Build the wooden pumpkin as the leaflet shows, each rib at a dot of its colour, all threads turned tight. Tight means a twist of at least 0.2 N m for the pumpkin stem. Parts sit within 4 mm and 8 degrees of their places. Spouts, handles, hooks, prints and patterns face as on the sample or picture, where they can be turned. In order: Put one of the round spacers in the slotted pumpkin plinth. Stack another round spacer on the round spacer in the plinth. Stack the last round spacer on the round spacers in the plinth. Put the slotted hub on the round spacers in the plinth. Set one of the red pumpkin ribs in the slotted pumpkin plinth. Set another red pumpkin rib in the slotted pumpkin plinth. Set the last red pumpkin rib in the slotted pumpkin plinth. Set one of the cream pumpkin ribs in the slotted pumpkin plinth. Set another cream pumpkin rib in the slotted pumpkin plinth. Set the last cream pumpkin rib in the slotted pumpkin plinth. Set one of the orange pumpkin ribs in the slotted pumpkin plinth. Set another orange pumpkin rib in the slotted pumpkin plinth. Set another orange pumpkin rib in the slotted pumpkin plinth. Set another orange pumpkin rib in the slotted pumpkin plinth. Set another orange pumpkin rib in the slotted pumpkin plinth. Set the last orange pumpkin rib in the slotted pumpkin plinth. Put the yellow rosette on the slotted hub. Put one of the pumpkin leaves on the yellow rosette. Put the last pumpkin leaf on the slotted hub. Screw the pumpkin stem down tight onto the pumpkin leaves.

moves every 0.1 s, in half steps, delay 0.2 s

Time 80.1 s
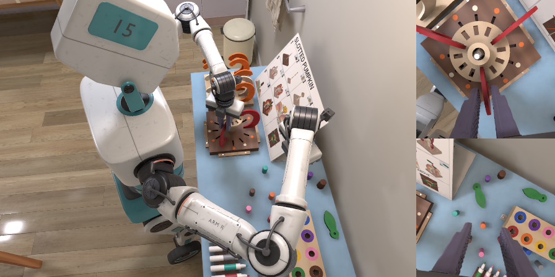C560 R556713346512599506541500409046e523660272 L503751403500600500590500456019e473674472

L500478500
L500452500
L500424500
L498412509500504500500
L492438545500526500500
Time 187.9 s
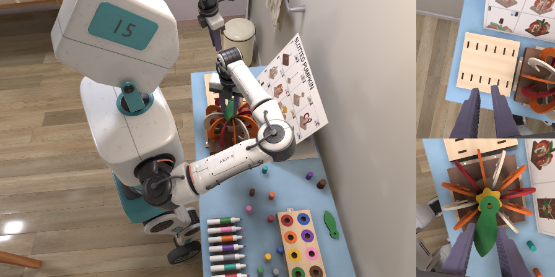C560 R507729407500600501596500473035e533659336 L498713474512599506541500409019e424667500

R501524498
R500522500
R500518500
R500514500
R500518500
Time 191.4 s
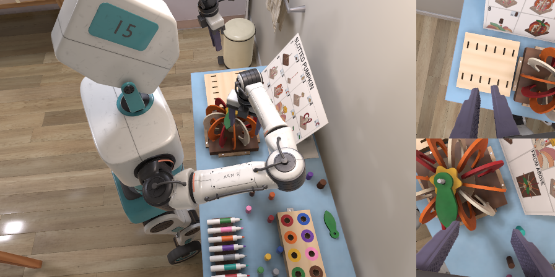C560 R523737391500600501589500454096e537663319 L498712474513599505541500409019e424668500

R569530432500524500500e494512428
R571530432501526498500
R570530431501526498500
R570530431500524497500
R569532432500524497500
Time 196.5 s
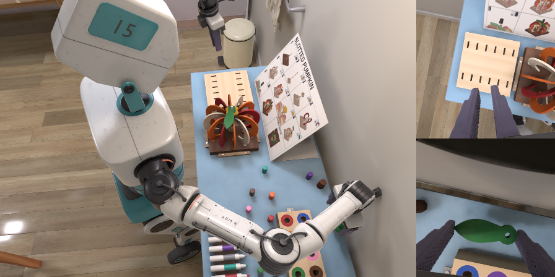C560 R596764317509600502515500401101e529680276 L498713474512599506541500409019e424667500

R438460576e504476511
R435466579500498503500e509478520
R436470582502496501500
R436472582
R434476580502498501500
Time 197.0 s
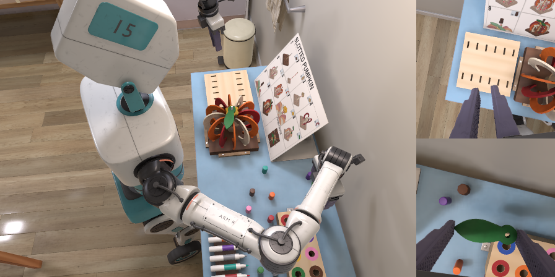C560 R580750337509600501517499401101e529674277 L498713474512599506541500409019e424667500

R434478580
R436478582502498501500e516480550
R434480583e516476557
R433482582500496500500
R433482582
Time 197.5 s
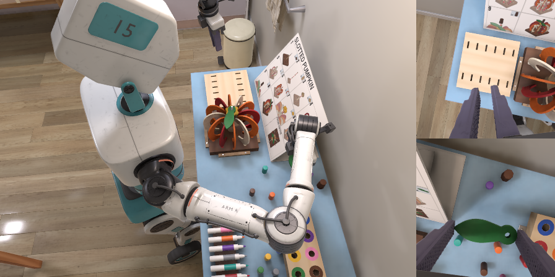C560 R562743360509600502519500402101e533669288 L498713474512599506541500409019e424667500

R433480582500498503500
R434480583500498503500
R436482582
R433482582503498500500e497480580
R434482580503496500500e491478580
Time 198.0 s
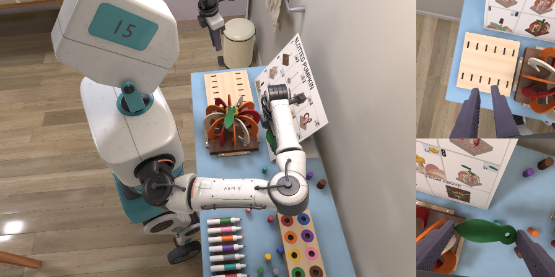C560 R544738383508600501521499402101e537664308 L498713474512599506541500409019e424667500

R434482580
R434482583500498500500
R434482583500498500500
R434482580
R439482574503498500500
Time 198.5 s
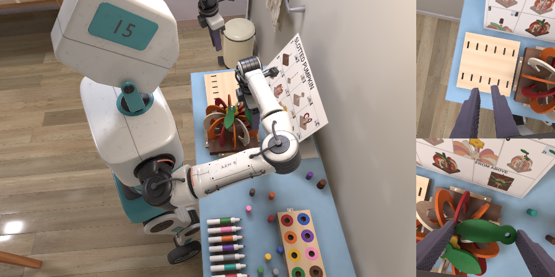C560 R526733406509600501523499403101e534659332 L498713474512599506541500409019e424667500

R452486559
R469492541502498501500
R485496521
R496500505
hold
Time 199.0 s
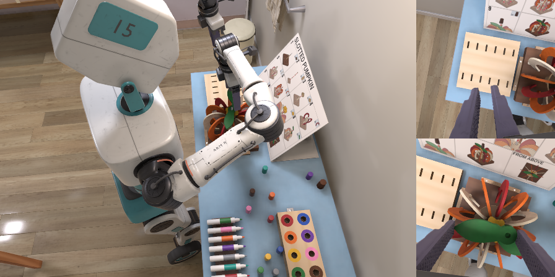C560 R511729424509600502524500403101e526658351 L498713474512599506541500409019e424667500

hold
R495506503
R488512508
R488520508
R491524505
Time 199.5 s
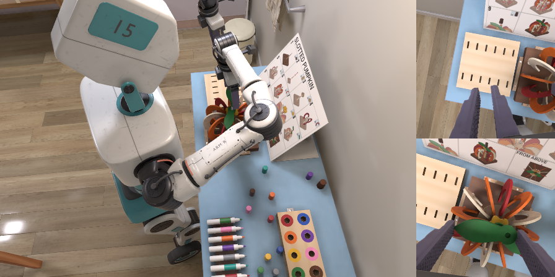C560 R510730425508600502524500403101e526658352 L498713474512599506541500409019e424667500

R495522503
R499516502
R500514500
R500514500
R500520500
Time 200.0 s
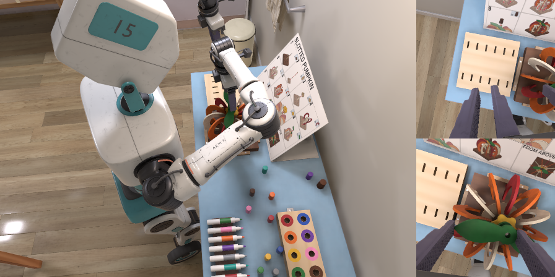C560 R508735427508600502524500403101e525661354 L498713474512599506541500409019e424667500

R500522500
R500514500
hold
hold
R500500500500502500517
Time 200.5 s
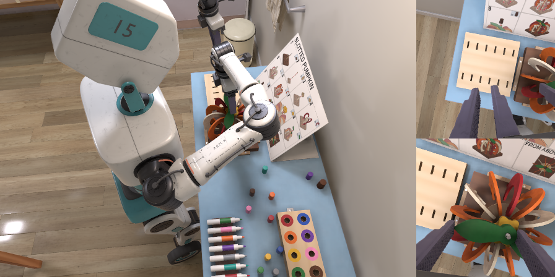C560 R508740427508600502524500403101e526663354 L498713474512599506541500409019e424667500

hold
hold
hold
hold
hold
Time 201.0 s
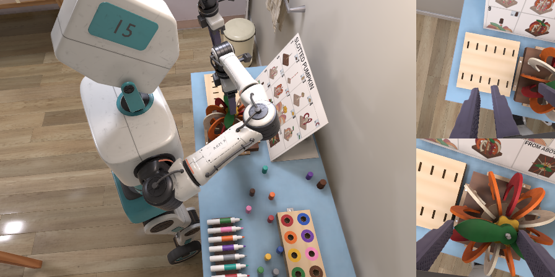C560 R508740427508600502524500403116e526663354 L498713474512599506541500409019e424667500

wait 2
R500488500
R500476500e494482501
R500468500
R500468500
R500480500
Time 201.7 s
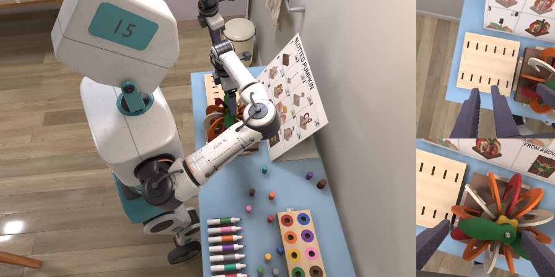C560 R508736426508600502524500403118e525660354 L498713474512599506541500409019e424667500

hold
hold
R500500500
R503498497500500500460
R514490489500500500460
R529480477500500500460
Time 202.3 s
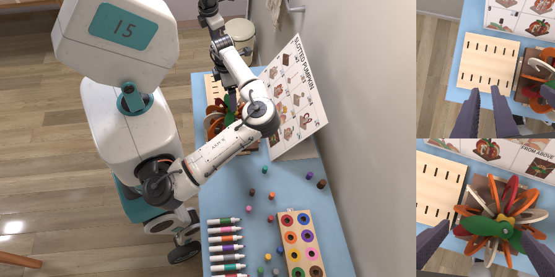C560 R508733427508600502524500403118e525659354 L498713474512599506541500409019e424667500

R547474461499502502500
R562470447499504502460
R571470439499504502463
R575472437
R575472437499502502500
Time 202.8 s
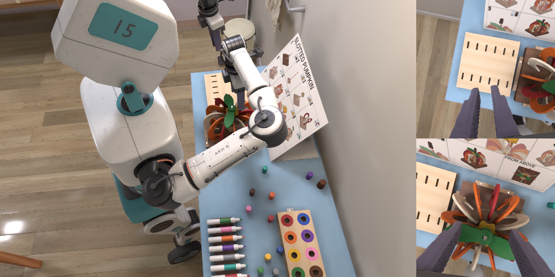C560 R520726416508600502522500402078e531657340 L498713474512599506541500409019e424667500

R575472437497504503500
R575472437497504503500e509494438
R576474438499504502500e506492443
R575474437499504502500
R575474437499504502500
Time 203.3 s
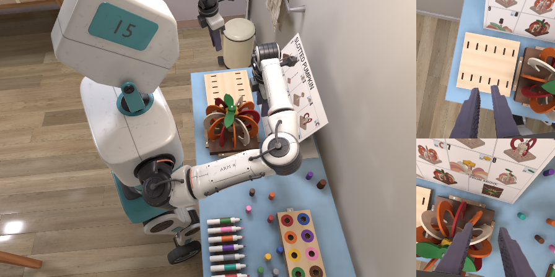C560 R539719400505600501519500402042e534656325 L498713474512599505541500409019e424667500

R575474437499504502500
R576474438499504502500
R576474438
R575476437499504502500
R576476436
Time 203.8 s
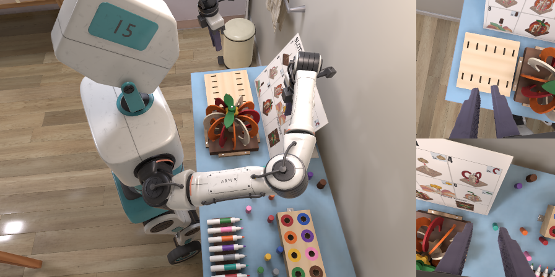C560 R562711381503600501516500401042e535657310 L498713474512599506541500409019e424667500

R575478437500504500500
R575492437499504502500
R572514440499504502500
R562546450
R547572461498502499500e507528488
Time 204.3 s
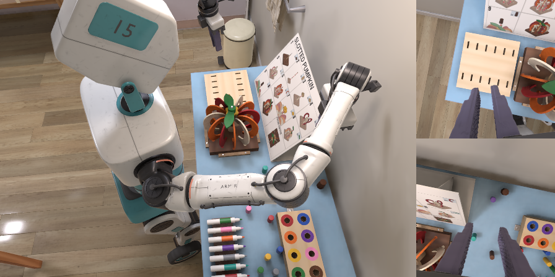C560 R580706365501600501513501401042e535657307 L498712474513599506541500409019e424667500

R536590472e507534488
R526596480
R517598486500502500500
R512600489
R509600492
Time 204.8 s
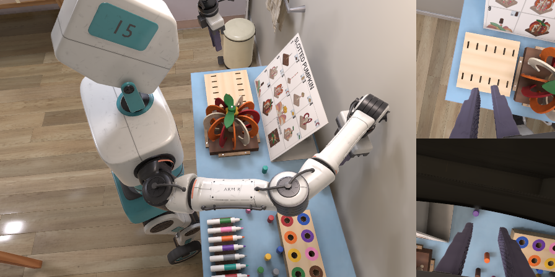C560 R593729354500600500511500401042e538669304 L498713474512599506541500409019e424667500

R507600495
R505600497
R505596497
R503580500
R500562500
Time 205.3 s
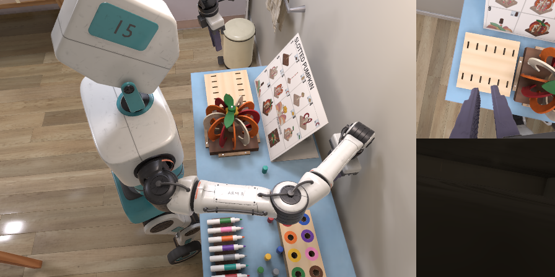C560 R595754352500600500510500401042e539679304 L498713474512599506541500409019e424667500

R500534500
hold
hold
hold
hold
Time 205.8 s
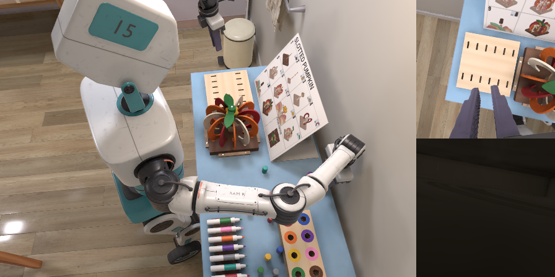C560 R596768352500600500510500401042e539686305 L498713474512599506541500409019e424667500

R502518501
R503536503
R502550501
R502556501
R500550500
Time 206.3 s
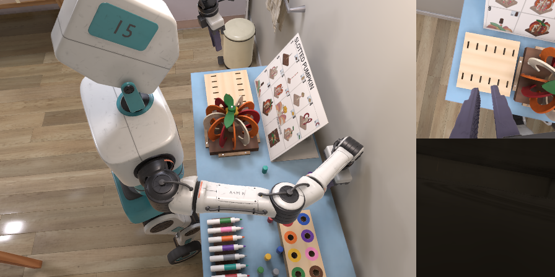C560 R596775353500600500510500401042e539689307 L498713474512599506541500409019e424667500

R500538500
R500522500
hold
hold
hold
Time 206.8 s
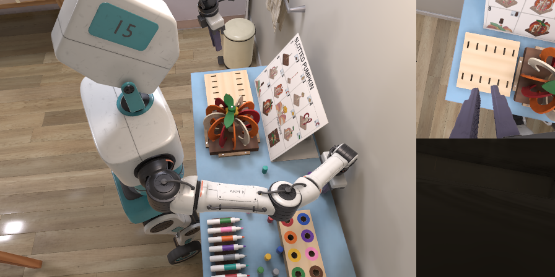C560 R596784353500600500510500401042e538694310 L498713474512599506541500409019e424667500

R500498500500500500460
R500500500500500500460
R500500500500500500460
hold
R500500500500500500466
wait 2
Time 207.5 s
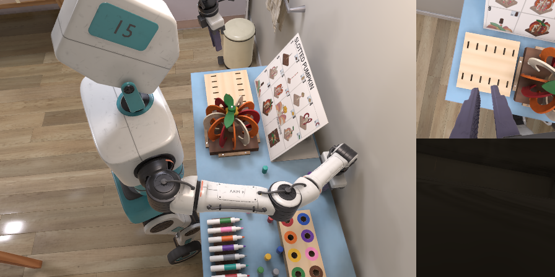C560 R596784353500600500510500401026e538694310 L498713474512599506541500409019e424667500

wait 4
R500478500
R500454500
R500428500e504458485
R499408502e503446484
R496398502
R492396504499498502500
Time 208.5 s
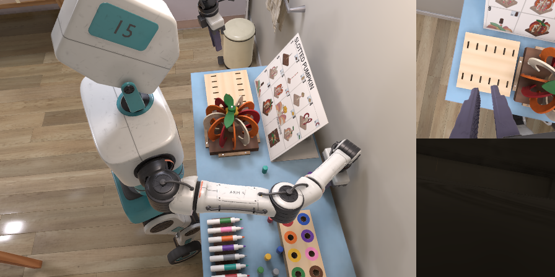C560 R596774353500600500510500401026e539689307 L498713474512599506541500409019e424667500

R487398510499494502500
R479400516500492500500
R467408527500488500500
R455418536499482502500
R439440549499476502500
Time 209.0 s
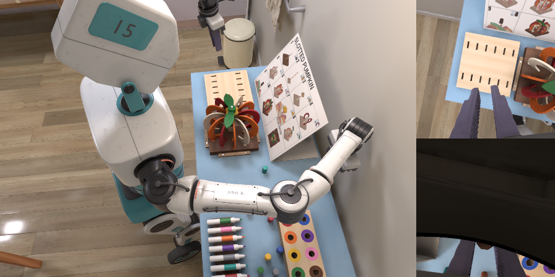C560 R593746355501600500514500401026e538675303 L498713474512599506541500409019e424667500

R426460559502472501500
R421480562502470501500
R420492563499468502500
R418498565499468502500e502490530
R417498567502468501500e500486531
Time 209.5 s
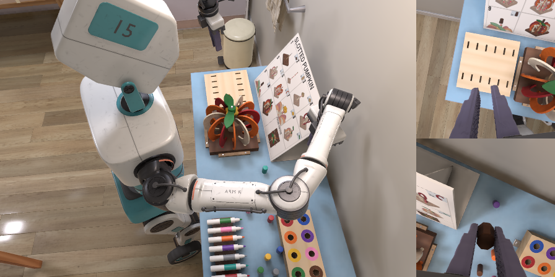C560 R576731369501600500536500407026e537667304 L498713474512599506541500409019e424667500

R418498565502468501500
R418496565502468501500
R418496565500468503500
R418496565499468502500
R418498565500468500500
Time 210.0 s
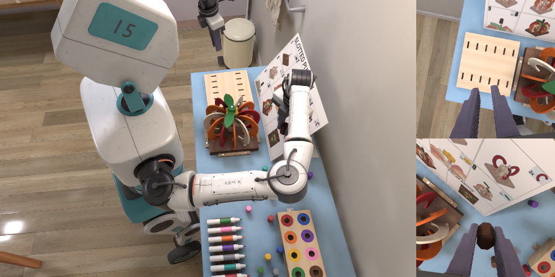C560 R553730387501600500563500423026e537665314 L498713474512599506541500409019e424667500

R418498565502468501500
R418496565502468501500
R418496565500468500500e481488567
R420496563500470500500
R425496560502472501500
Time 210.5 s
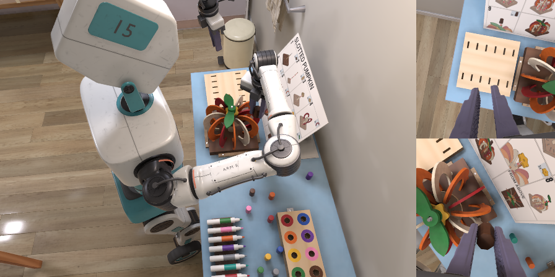C560 R530729405500600500584500446026e535664331 L498713474512599506541500409019e424667500

R442498548502478501500
R462500531502484501500
R480500515
hold
hold
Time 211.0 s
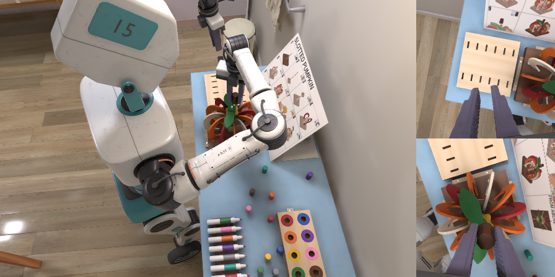C560 R513728420500600500595500467026e530662347 L498713474512599506541500409019e424667500

hold
R497506495
R495512488
R495520488
R495526491
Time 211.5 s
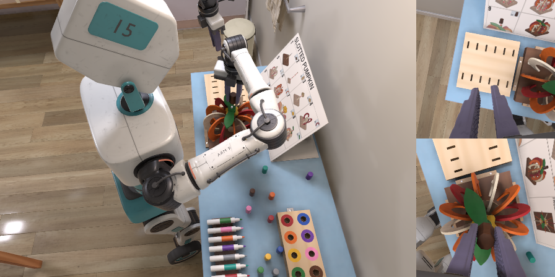C560 R511729420500600500595500468026e530663347 L498713474512599506541500409019e424667500

R498522496
R500516497
R500512500
R500512500
R500508500
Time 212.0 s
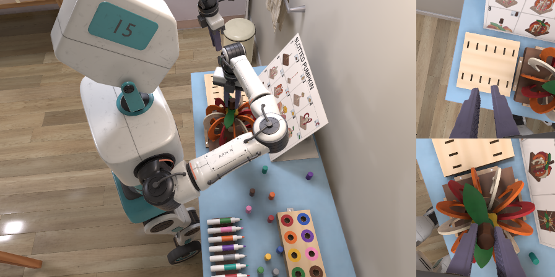C560 R510735418500600500595500468026e531665345 L498713474512599506541500409019e424667500

hold
hold
R500504500498526499500
R500504500498554499500
R500504500500576500500
R500504500500594500500e495484503
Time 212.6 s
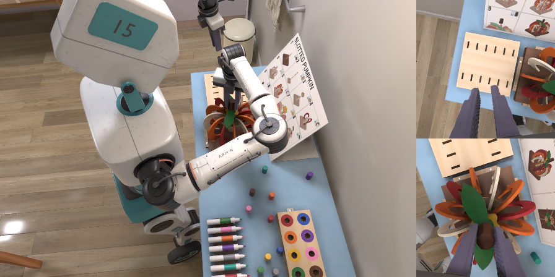C560 R510736418500600500592500460026e531666346 L498713474512599506541500409019e424667500

R500504500500602500500
R500504500500602500500
R500504500500602500500
R500504500500602500500
R500504500500602500500e493480502
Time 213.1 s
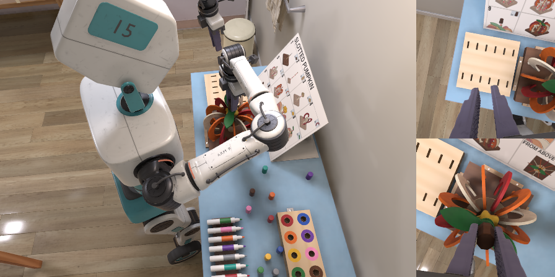C560 R510736418500600500530500405026e530662346 L498713474512599506541500409019e424667500

R500504500500602500500
R500504500500602500500
R500504500500602500500
R500504500500604500500
R500504500500604500500e489476501
